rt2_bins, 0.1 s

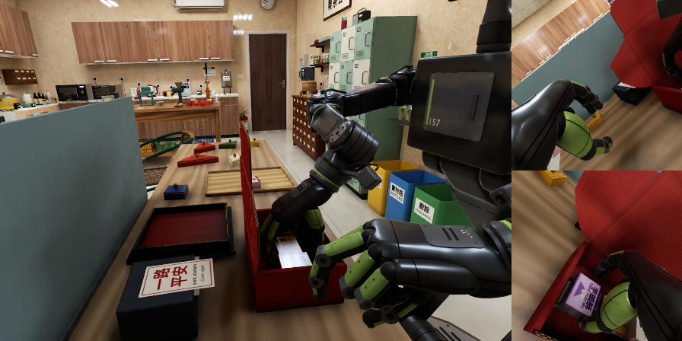R 537 134 875, 0 0 -100, 99 -10 0, 69, tips 15 5 125, 24 89 125, 6 89 125, -10 40 64, -22 40 56. L 553 347 958, 46 -26 -85, -75 39 -53, 46, tips 15 -16 124, 24 -77 125, 7 -78 125, -10 -40 66, -21 -39 60. Base. Camera 698 572 1187, -20 -93 -31, -98 22 -3

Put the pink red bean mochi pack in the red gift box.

0 126 120 138 128 128 128 70 128 128 128 128 128 128 128 128 128 128 128 128 128 128 129 128 128 128 128 128 128 134 128 128 128 128 128 128 128 128 128 128 128 128 128 128 128 128 128 128
